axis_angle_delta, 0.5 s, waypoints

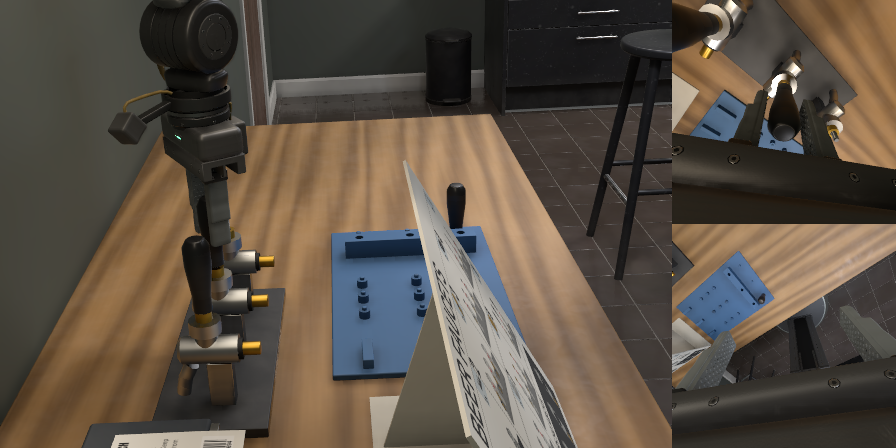R 456 20 511, 0 0 -100, 0 -100 0, 110. L 532 516 166, -1 0 -100, 78 -62 -1, 34. Camera 67 1291 552, 35 -85 -40, -93 -36 -5

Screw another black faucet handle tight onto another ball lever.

right position: 0.0 0.0 0.0
left position: 0.0 0.0 0.0; rotation: 0.03 -0.14 -0.99 0.2; gripper: 0.0
